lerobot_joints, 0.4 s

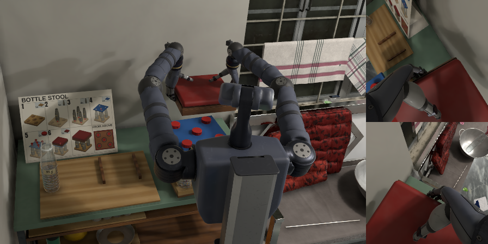R joints 111 8 -110 38 110 -85 117, 724 -91 301, 17 61 -77, 15 -79 -59, 96, tips 15 -12 123, 21 103 125, 4 106 125, -12 105 122, -28 104 102. L joints 115 11 -116 43 121 -86 131, 705 97 304, 24 -65 -73, 10 -73 68, 96, tips 15 12 123, 21 -104 125, 4 -107 125, -12 -106 122, -28 -104 102. Torso joints 652. Base. Camera -1090 390 1255, 84 -14 -53, -14 -99 5
{"right_j1.pos": 111.2, "right_j2.pos": 8.2, "right_j3.pos": -109.5, "right_j4.pos": 38.0, "right_j5.pos": 110.0, "right_j6.pos": -85.0, "right_j7.pos": 116.5, "right_grip.pos": 100, "right_thumb_x.pos": 15.1, "right_thumb_y.pos": -12.3, "right_thumb_z.pos": 123.0, "right_index_x.pos": 21.1, "right_index_y.pos": 103.2, "right_index_z.pos": 124.7, "right_middle_x.pos": 3.9, "right_middle_y.pos": 105.7, "right_middle_z.pos": 125.3, "right_ring_x.pos": -12.5, "right_ring_y.pos": 105.5, "right_ring_z.pos": 121.7, "right_little_x.pos": -28.1, "right_little_y.pos": 104.4, "right_little_z.pos": 102.2, "left_j1.pos": 114.6, "left_j2.pos": 11.2, "left_j3.pos": -115.6, "left_j4.pos": 43.0, "left_j5.pos": 121.5, "left_j6.pos": -85.8, "left_j7.pos": 130.9, "left_grip.pos": 100, "left_thumb_x.pos": 15.3, "left_thumb_y.pos": 12.4, "left_thumb_z.pos": 122.9, "left_index_x.pos": 21.2, "left_index_y.pos": -103.9, "left_index_z.pos": 124.7, "left_middle_x.pos": 4.0, "left_middle_y.pos": -106.6, "left_middle_z.pos": 125.3, "left_ring_x.pos": -12.5, "left_ring_y.pos": -106.3, "left_ring_z.pos": 121.6, "left_little_x.pos": -28.2, "left_little_y.pos": -104.3, "left_little_z.pos": 101.8, "t1.pos": 652.0, "forward.pos": 0.0, "left.pos": 0.0, "turn_left.pos": 0.0}

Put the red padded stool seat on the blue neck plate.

{"right_j1.pos": 118.8, "right_j2.pos": 17.4, "right_j3.pos": -106.7, "right_j4.pos": 64.6, "right_j5.pos": 111.1, "right_j6.pos": -84.5, "right_j7.pos": 131.5, "right_grip.pos": 91, "right_thumb_x.pos": 14.9, "right_thumb_y.pos": -12.0, "right_thumb_z.pos": 123.1, "right_index_x.pos": 20.7, "right_index_y.pos": 91.3, "right_index_z.pos": 127.3, "right_middle_x.pos": 3.8, "right_middle_y.pos": 90.7, "right_middle_z.pos": 126.2, "right_ring_x.pos": -12.5, "right_ring_y.pos": 96.9, "right_ring_z.pos": 123.7, "right_little_x.pos": -28.2, "right_little_y.pos": 104.3, "right_little_z.pos": 102.2, "left_j1.pos": 124.6, "left_j2.pos": 24.3, "left_j3.pos": -114.8, "left_j4.pos": 71.0, "left_j5.pos": 122.7, "left_j6.pos": -82.2, "left_j7.pos": 144.7, "left_grip.pos": 92, "left_thumb_x.pos": 15.2, "left_thumb_y.pos": 12.5, "left_thumb_z.pos": 122.7, "left_index_x.pos": 20.2, "left_index_y.pos": -92.2, "left_index_z.pos": 127.3, "left_middle_x.pos": 3.3, "left_middle_y.pos": -91.0, "left_middle_z.pos": 127.1, "left_ring_x.pos": -12.5, "left_ring_y.pos": -99.3, "left_ring_z.pos": 122.9, "left_little_x.pos": -28.1, "left_little_y.pos": -104.3, "left_little_z.pos": 101.8, "t1.pos": 653.2, "forward.pos": 0.1, "left.pos": 0.0, "turn_left.pos": 0.0}
